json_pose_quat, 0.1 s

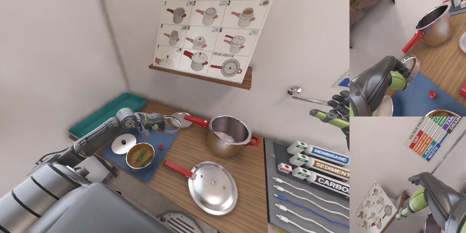R 457 -204 474, 59 79 16, 79 -61 10, 96, tips 15 -12 123, 21 106 124, 4 106 125, -13 107 122, -28 104 102. L 434 279 152, 19 -9 -98, -89 41 -21, 0, tips 16 -41 123, 21 -55 126, 4 -50 123, -13 -49 122, -27 -51 110. Base. Head 26 44. Camera 95 37 646, 65 32 -69, 44 -90 0
{"right": {"position": [0.457, -0.204, 0.474], "rotation": [0.306, -0.565, -0.321, -0.696], "gripper": 0.096, "thumb": [0.015, -0.012, 0.123], "index": [0.021, 0.106, 0.124], "middle": [0.004, 0.106, 0.125], "ring": [-0.013, 0.107, 0.122], "little": [-0.028, 0.104, 0.102]}, "left": {"position": [0.434, 0.279, 0.152], "rotation": [0.058, -0.537, 0.837, -0.090], "gripper": 0.000, "thumb": [0.016, -0.041, 0.123], "index": [0.021, -0.055, 0.126], "middle": [0.004, -0.050, 0.123], "ring": [-0.013, -0.049, 0.122], "little": [-0.027, -0.051, 0.110]}, "base": [0.000, 0.000, 0.000], "head": [0.451, 0.762]}

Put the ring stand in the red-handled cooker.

{"left": {"position": [0.445, 0.243, 0.190], "rotation": [0.060, -0.536, 0.837, -0.093], "thumb": [0.017, -0.057, 0.116], "index": [0.020, -0.042, 0.120], "middle": [0.004, -0.048, 0.122], "ring": [-0.012, -0.045, 0.120]}}
